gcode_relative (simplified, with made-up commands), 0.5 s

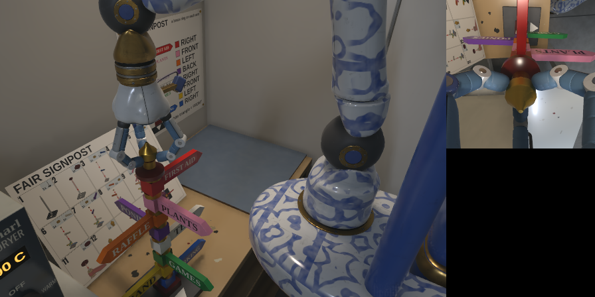R 352 246 387, 1 1 -100, -84 55 0, 27, tips 0 -22 132, 20 10 132, -18 10 132. Base. Camera -7 576 715, 44 -72 -54, -85 -53 1

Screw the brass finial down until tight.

G91 G1 X0.3 Y-0.5 Z-0.2 A0.0 B-0.1 C-64.3 S11.5
M100 (thumb) 0.0 1.0 -0.5
M100 (index) -1.1 -0.7 -0.6
M100 (middle) 1.4 -1.2 -1.6
